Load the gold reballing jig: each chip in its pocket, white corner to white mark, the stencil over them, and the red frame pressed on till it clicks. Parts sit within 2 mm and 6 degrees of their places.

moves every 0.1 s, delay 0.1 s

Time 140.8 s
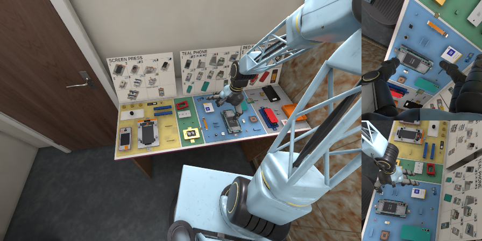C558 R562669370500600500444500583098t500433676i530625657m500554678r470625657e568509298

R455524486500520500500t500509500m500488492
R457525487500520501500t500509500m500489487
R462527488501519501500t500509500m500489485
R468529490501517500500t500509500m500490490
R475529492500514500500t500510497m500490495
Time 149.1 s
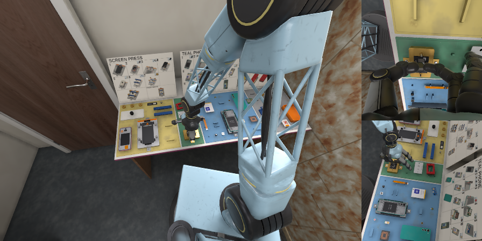C558 R514694351500600500485500599009t500481658i530608669m500513660r470608669e535517314

hold
R500502500501500500500
R500503500
R500504499
R501504500
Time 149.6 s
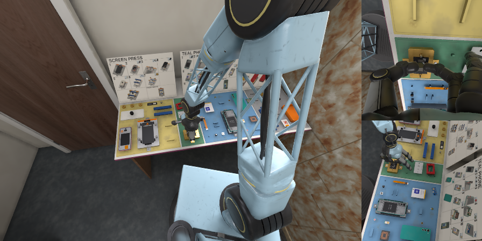C558 R514695351500600500485500599009t500481658i530608669m500513660r470608669e534518314

R500504500
R500504500
R500503500
R500503500
R500503500
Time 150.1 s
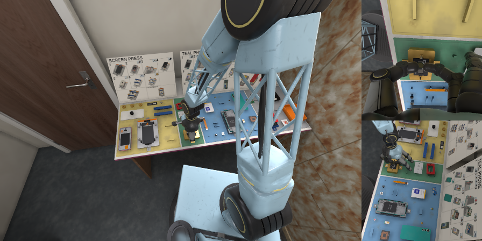C558 R514697351500600500485500599009t500481658i530608669m500513660r470608669e533519316

hold
R500502500
hold
R500502500
R500500500
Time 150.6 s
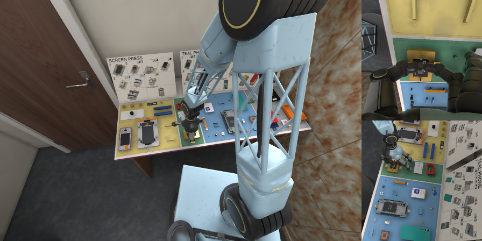C558 R514698351500600500485500599009t500481658i530608669m500513660r470608669e533520317

hold
hold
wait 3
Rt500501499m500498499
Rt500501500m500499500
Rt500499500m500501500
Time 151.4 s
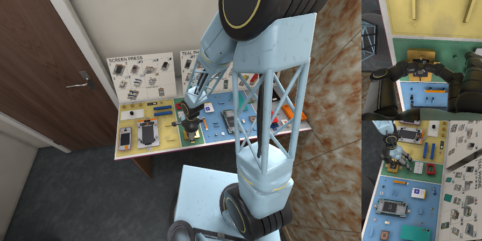C558 R514698351500600500485500599009t500482658i530608669m500514660r470608669e533520317

hold
Rt500498500m500502500
Rt500498500m500502500
Rt500495500m500504500
Rm500503500
Rt500497500
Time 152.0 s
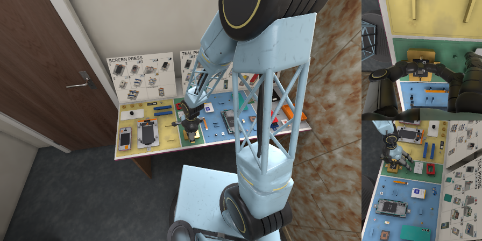C558 R514698351500600500485500599015t500479658i530608669m500517660r470608669e533520317

Rt500499500
R501499500
R501497500t500501500
R500495500i500505497m500501500r500506497
R500492500i500511493r500511493
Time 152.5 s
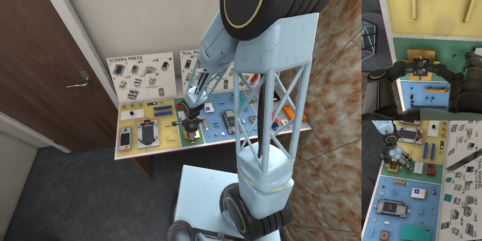C558 R514697351500600500485500599018t500477657i530608669m500518660r470608669e533519316

R500489500t500501500i500512491m500501500r500512491
R500488500i500510492m500501500r500509492
R500490500i500505495r500507494
R500495500i500503497
Rr500503498
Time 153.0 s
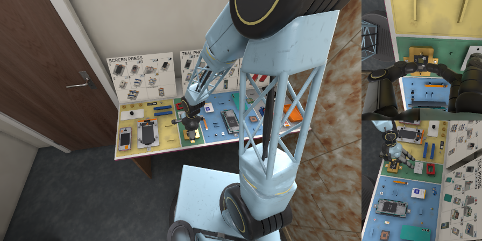C558 R514692351500600501485499599018t500478657i530618663m500519660r470624658e536516312

hold
Ri500504497
R502496503500503500500i500505496
R506488510500510500500
R513484519500518500500i500505496
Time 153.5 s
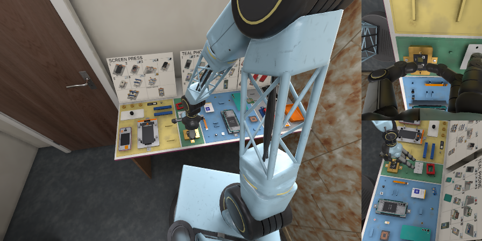C558 R514691352500600501489499599018t500478657i530619662m500519660r470625657e536516311

R520486528500527500500i500505496
R524491536500532500500
R526496539500534500500
R527499540500535500500
R527500540500535500500
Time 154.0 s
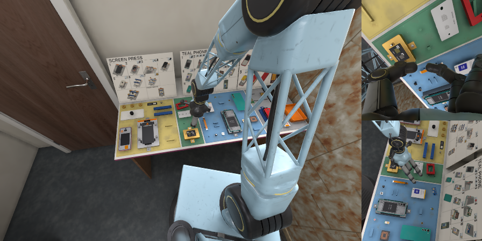C558 R526685369500600500542500591018t500478657i530624657m500519660r470625657e539516312

R527500540500535499500
R527501539500535499500
R526500540501535499500
R527500540501534500500
R527500539501534500500
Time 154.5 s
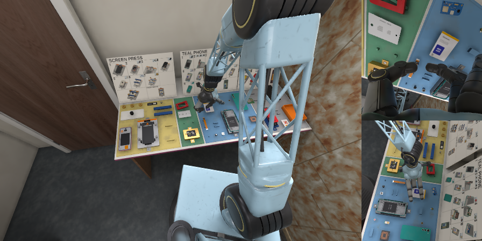C558 R540685390500600499589500545018t500478657i530625657m500519660r470625657e538522322

R527501540501535499500
R526500540501535499500
R526500539500534500500
R527502539500534500500
R527504540501534499500
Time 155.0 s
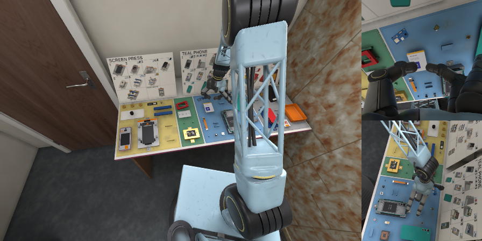C558 R555685412500600499598500481018t500478657i530625657m500519660r470625657e536531334

R524509536501532499500
R520514530501529500500
R516519522501521500500
R509520514501510500500
R505515507
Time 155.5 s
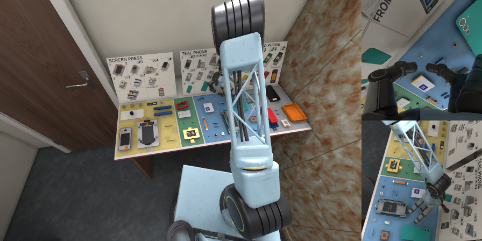C558 R566692428500600499577500436018t500478657i530625657m500519660r470625657e535545347

R502507502
R501502500
hold
hold
R499508499499500498500
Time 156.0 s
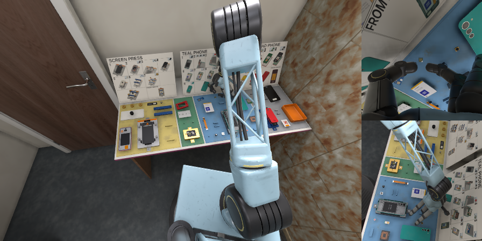C558 R567695429500600500577500436018t500478657i530625657m500519660r470625657e536549350

R497516499498501497500
R496518500
R499513500
R500506499500500499500
hold
